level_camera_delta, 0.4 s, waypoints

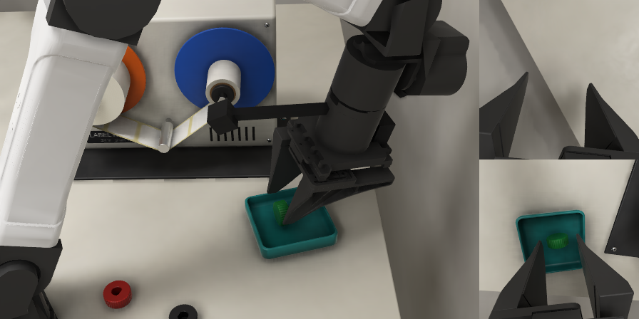R 26 472 490, -24 97 5, -34 -13 93, 43. L -318 388 973, 53 85 2, -63 41 -66, 75. Camera 509, -3 64 76, 100 4 0

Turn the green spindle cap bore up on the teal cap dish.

R503503501500500500500 L500500500
